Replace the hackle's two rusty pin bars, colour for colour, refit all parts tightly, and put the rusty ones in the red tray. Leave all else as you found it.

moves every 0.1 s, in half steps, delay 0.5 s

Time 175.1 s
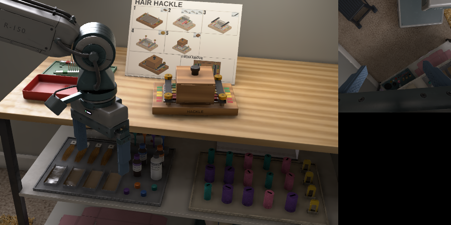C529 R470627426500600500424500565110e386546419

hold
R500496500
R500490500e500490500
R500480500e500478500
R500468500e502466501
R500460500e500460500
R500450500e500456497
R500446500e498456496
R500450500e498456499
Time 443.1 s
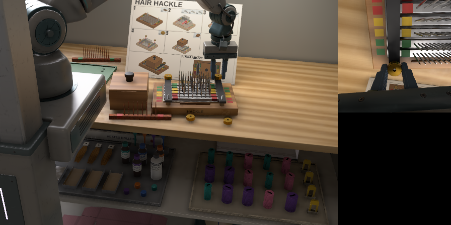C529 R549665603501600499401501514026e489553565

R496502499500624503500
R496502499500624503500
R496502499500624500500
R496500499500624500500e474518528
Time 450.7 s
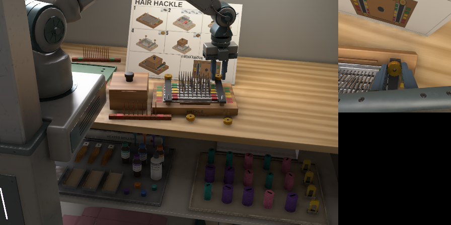C529 R549665603501600499600499497026e475563581

R500500503500500500510
hold
hold
R500500497
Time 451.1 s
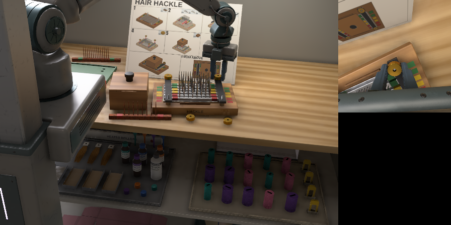C529 R549665603501600499593499464026e473565582

R500500497500472500500
R499500499500424500500
R500500500501390501500
R501500499500378500500
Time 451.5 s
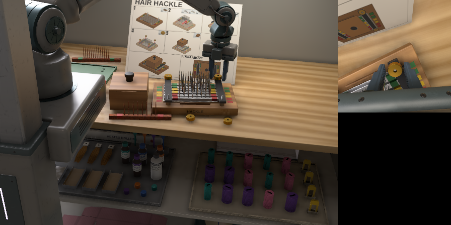C529 R549665604501600499593499464036e473565582

R500500500500376500500e515484484
R499500501500374500500
R499500501500374500500
R500498500500376500500
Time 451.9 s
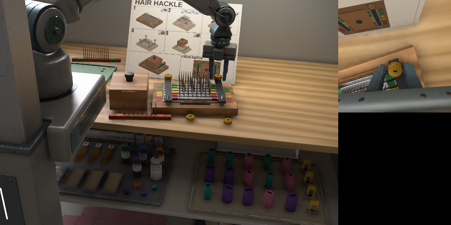C529 R548665603501600499600499498036e476562580

R499500499500376500500
R500498500500376500500
R501500499500376500500
R500500500500376500500
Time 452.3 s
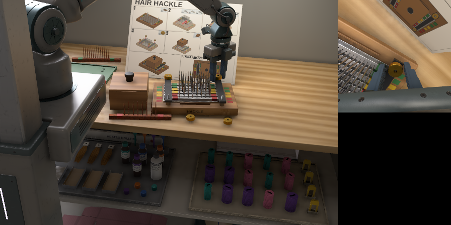C529 R549665603501600500564500577036e479559576

R499500501500376500500
R499500501500376500500
R500500500500376500500e519494477
R501500499500376500500
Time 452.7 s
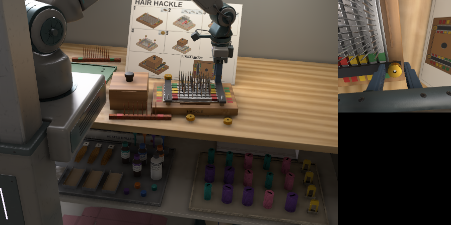C529 R549665603501600499479501598036e484555571

R499498499500376500500
R500498500500376500500
R500500500500376500500
R500500500500376500500
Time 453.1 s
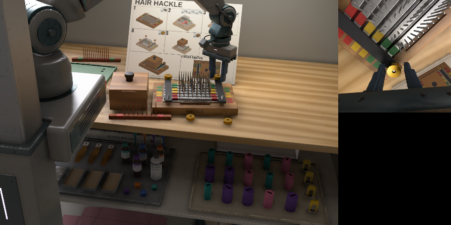C529 R549665603501600499411501545036e489554566

R500500500500376500500
R500500500500376500500
R500500500500378500500
R500500500501378499500
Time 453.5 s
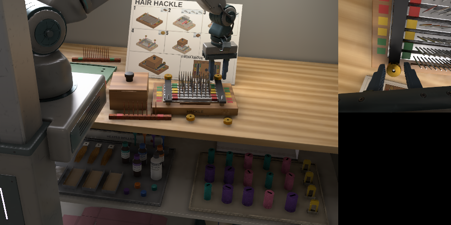C529 R549665603501600499409500458036e494553560

R499500499503402500500
R499500499500450500500
R500500500500486500464
R499500501500500500500
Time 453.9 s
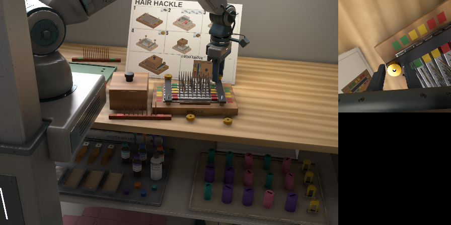C529 R548666603501600499477499403036e499554554

R500500500
hold
R500500500500528500500
R500500500500574500500
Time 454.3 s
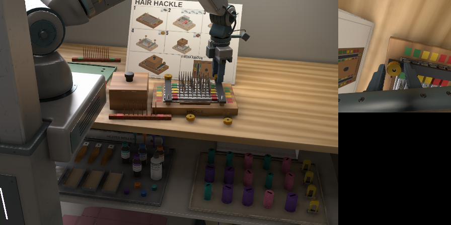C529 R548666603501600499532499405036e501554550

R500500500500610500500
R500500500500622500500e474494536
R500500500501624501500
R499500499500624500500
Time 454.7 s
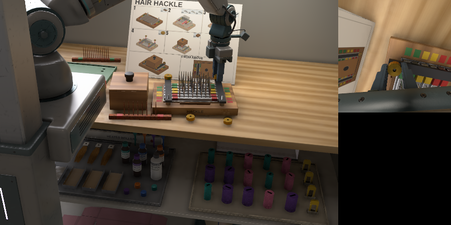C529 R548666603501600499532499405026e501554551

R499500499500624500500
R499500499500624500500
R497500497500624500500
R497500497499624501500
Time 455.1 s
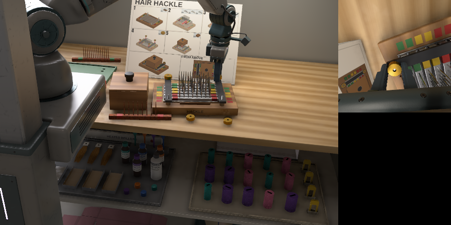C529 R548665603501600499455500411026e496553557

R497500497499624501500
R497500497499624501500
R497500497499624501500
R496500496500626503500
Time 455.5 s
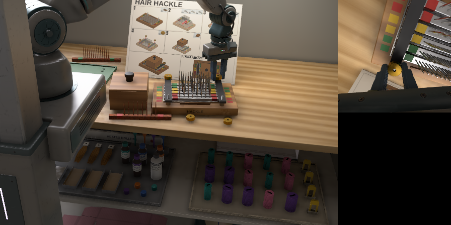C529 R549665603501600500405501469026e492553562

R494500497501626501500
R496500499500624503500
R496500499500624503500e473518529
R496500499499624501500
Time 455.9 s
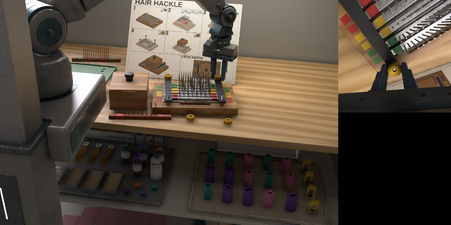C529 R549665603501600499417501555026e487554567

R496500499499624501500
R496500499500624500500
R497500500500624500500
R497500500499624501500
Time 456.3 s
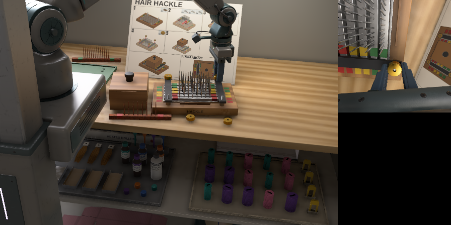C529 R549665603501600500503500600026e482557574

R497500500500624500500
R499500501500624500500
R499500501500598500500
R500500500500550500500
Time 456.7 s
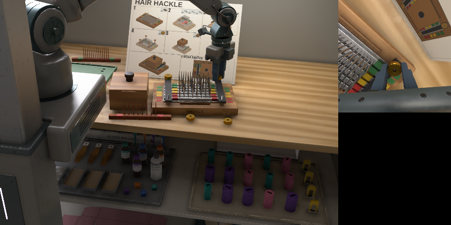C529 R549665603501600499580500560026e477561579

hold
hold
R499500501500498500510
hold
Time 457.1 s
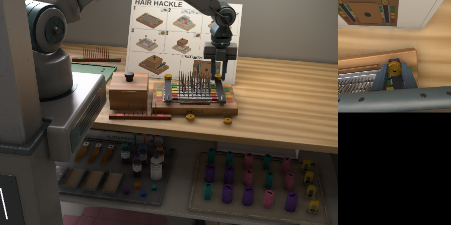C529 R549665603501600499597499476025e474564582

hold
hold
R501500499500492500500
R501500499500450500500
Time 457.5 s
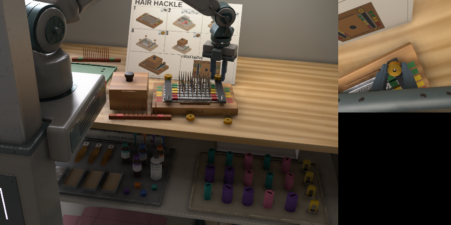C529 R549665603501600499593499464025e474565582

R500500500500406500500
R500500500500382500500e515486487
R500500500500376500500
R500500500500376500500
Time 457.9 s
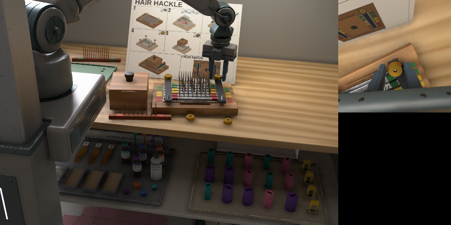C529 R549665603501600499594499465035e474565582

R499500499500376500500
R499500499500376500500
R500498500500376500500
R500500500500376500500
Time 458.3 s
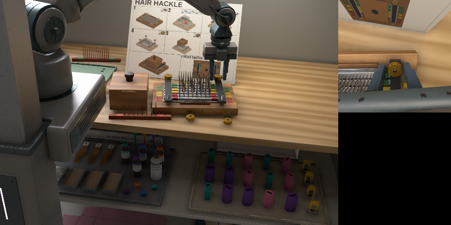C529 R549665603501600499595499531035e477561579

R501498501500376500500
R500500500500376500500e519490480
R500500500500376500500
R497500500500376500500
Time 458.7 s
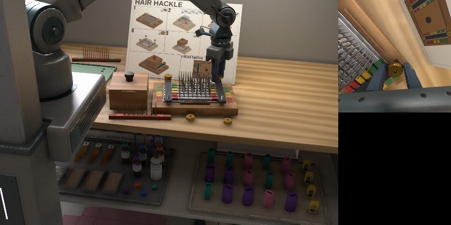C529 R548665603501600499545500589035e480558576

R500498500500376500500
R501500499500376500500
R500500500500376500500
R499500501500376500500
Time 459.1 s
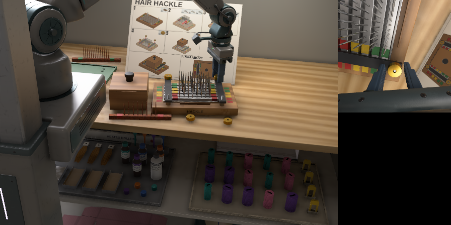C529 R549665603501600500449501586035e485555570

R499498499500376500500
R500500500500376500500
R500500500500376500500
R500500500500376500500
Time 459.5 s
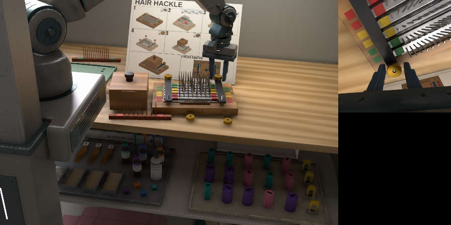C529 R549666603501600499401501513035e491553564

R499500499501376499500
R499500499501376499500
R500500500500384500500
R500500500500426500500
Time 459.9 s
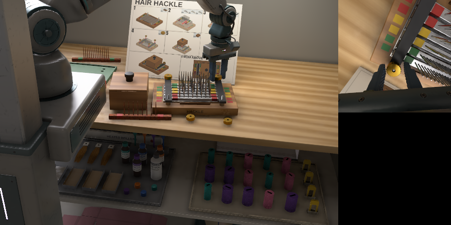C529 R548666603500600499428500430035e496553558

R500500500500472500464
hold
hold
hold
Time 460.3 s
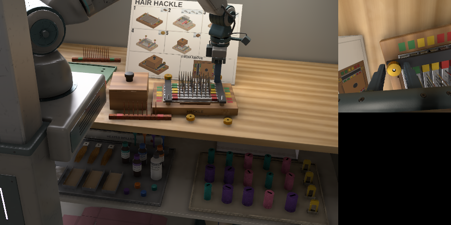C529 R548666603501600499510499400035e500554552

R500500500500508500500
R500500500500548500500
R500500500500592500500e480494528
R500500500500616500500
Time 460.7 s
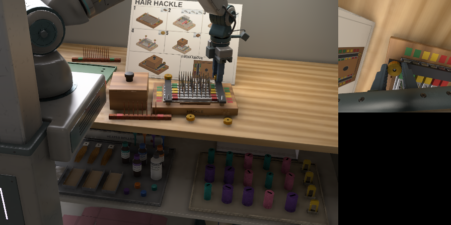C529 R548666603501600499532499405026e501554551

R500500500500620500500
R500500500500620500500
R499500499500618500500
R499500499500618500500
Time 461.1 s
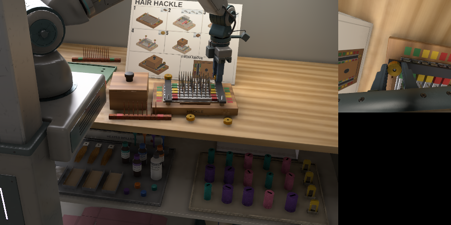C529 R548666603501600499509499400026e499554553

R499500499500620500500
R497500497500620500500
R497500497500620500500
R497500497499620501500
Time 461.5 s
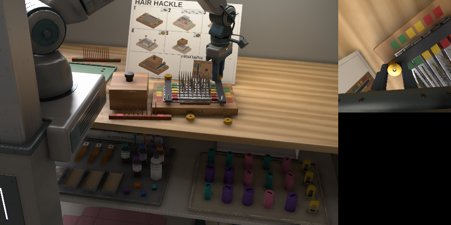C529 R548666603501600499438500421026e495553558

R496500496499620501500
R496500496499620501500
R496500496499618501500e474512531
R494502497500618503500
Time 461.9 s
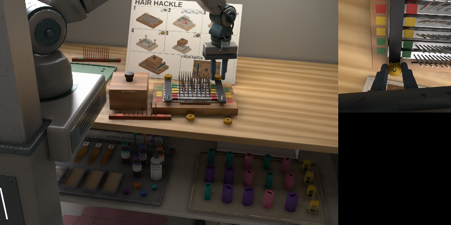C529 R549666604501600500400501496026e491553563

R494500497500620503500
R494500497500620503500
R496500499499620501500
R496500499500620500500
